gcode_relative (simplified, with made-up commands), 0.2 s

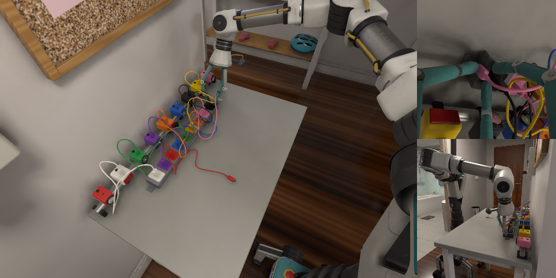R 617 -418 37, 1 42 -91, 1 91 42, 21, tips 0 -19 200, 13 8 200, -14 8 199. Base. Camera 277 201 681, 32 -53 -79, -88 -47 -4

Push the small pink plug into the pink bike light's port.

G91 G1 X0.5 Y0.5 Z0.7 A-1.6 B0.0 C0.5 S1.8
M100 (thumb) 0.0 3.2 -1.9
M100 (index) -7.0 -4.0 -3.0
M100 (middle) 6.0 -4.0 -3.0
